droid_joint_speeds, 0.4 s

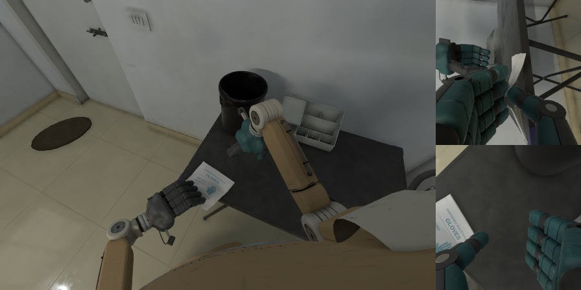R joints 6 12 108 13 -102 91, 456 -287 850, 20 2 -98, 8 -100 0, 69, tips 0 -49 180, 43 46 184, 14 46 184, -14 46 184, -43 46 184. L joints -4 -4 69 83 -72 -112, 379 -35 785, 25 -95 -17, -7 16 -98, 0, tips 0 11 180, 43 -10 184, 14 -10 184, -14 -10 184, -43 -10 183. Torso joints 609. Camera 86 -27 1498, 55 -20 -81, -35 -94 0

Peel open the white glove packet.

[0.00, 0.00, 0.00, 0.00, 0.00, 0.00, 0.55, 0.000, 0.000, 0.000, 0.000, 0.000, 0.000, 0.000, 0.000, 0.000, 0.000, 0.000, 0.000, 0.000, 0.000, 0.000, -0.03, -0.01, 0.15, -0.06, -0.04, 0.45, 1.00, 0.000, 0.000, 0.000, 0.000, 0.000, 0.000, 0.000, 0.000, 0.000, 0.000, 0.000, 0.000, 0.000, 0.000, 0.000, 0.000]
